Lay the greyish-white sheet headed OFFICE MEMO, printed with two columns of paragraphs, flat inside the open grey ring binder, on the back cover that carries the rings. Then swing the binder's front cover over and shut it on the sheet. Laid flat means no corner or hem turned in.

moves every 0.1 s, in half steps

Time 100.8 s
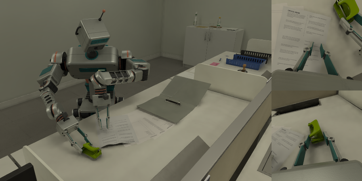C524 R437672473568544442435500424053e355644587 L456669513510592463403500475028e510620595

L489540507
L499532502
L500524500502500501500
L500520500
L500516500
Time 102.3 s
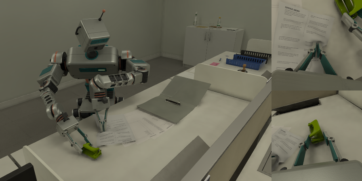C524 R437673473568544442435500424053e355644587 L455674513509592463403500475004e510624594

hold
hold
hold
hold
hold
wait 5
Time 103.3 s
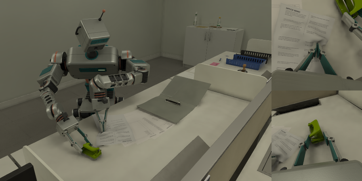C524 R437673473568544442435500424053e355644587 L455674513509592463403500475002e510624594

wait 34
L505490504
L508468506
L513430510
L516396512
L519374518
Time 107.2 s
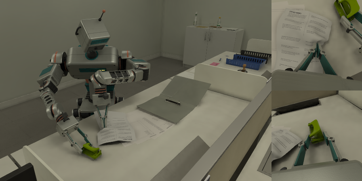C524 R437673473568544442435500424053e355644587 L456668514509593463403500475002e511618595

L524370519
L531370525502496501500
R502502501 L545374533502494501500
R515500507 L565392547502488501500
R528502512 L585416557503484500500
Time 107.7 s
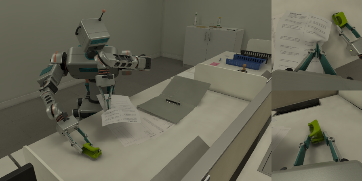C524 R437672473568544442435500424053e355644587 L464640520510593463404499472002e516602600

R544506519 L603446566503480500500e583472543
R551504523 L614470572503478500500e597484551
R554502525498500499500 L620486577503476500500e602496555
R557502525 L623498577503474500500
R557504525 L623504577503472500500
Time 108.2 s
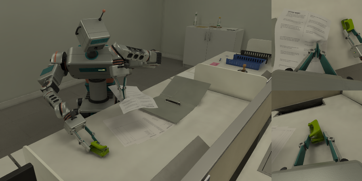C524 R447673477568544442435500424053e358645587 L486632535515593466409499458002e535598610

R555504523 L623506577504472501500
R551502523 L622506578504472501500
R544500519500500500532 L622504578504474501500
R530502514 L622504578503474500500
R517502508 L624506578503474500500
